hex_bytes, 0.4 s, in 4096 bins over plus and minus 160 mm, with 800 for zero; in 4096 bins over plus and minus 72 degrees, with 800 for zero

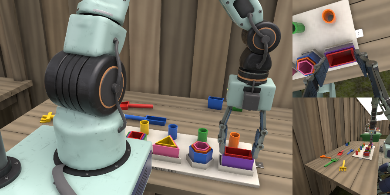R 241 368 552, 0 100 1, 97 1 -26, 66. Base. Camera 1202, 0 39 92, 100 -1 0

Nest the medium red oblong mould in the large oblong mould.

7FE7FA8017FB7FF7FF69C800800800
